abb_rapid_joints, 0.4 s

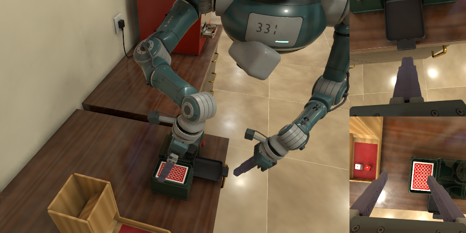R joints 57 27 -70 84 -131 105 140, 369 -203 176, 0 -33 -94, -100 0 0, 80. L joints -1 6 -30 89 33 -72 113, 229 -6 35, -1 -50 -87, -100 1 0, 0. Torso joints 698. Camera 788 -61 733, -73 -21 -66, -27 96 0
T_ROB_R: MoveAbsJ [57.1,27.2,-70.1,83.8,-131.4,104.9,139.6], vmax, fine, tool0;
T_ROB_R: g_MoveTo 80.0;
T_ROB_L: MoveAbsJ [-0.6,6.5,-29.7,88.5,32.9,-71.5,113.2], vmax, fine, tool0;
T_ROB_L: g_MoveTo 0.0;
Set_torso [698.3];

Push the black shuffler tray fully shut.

T_ROB_R: MoveAbsJ [57.1,27.2,-70.1,83.8,-131.4,104.9,139.7], vmax, fine, tool0;
T_ROB_L: MoveAbsJ [-0.5,5.3,-30.1,86.7,31.8,-70.0,113.5], vmax, fine, tool0;
T_ROB_L: g_MoveTo 0.3;
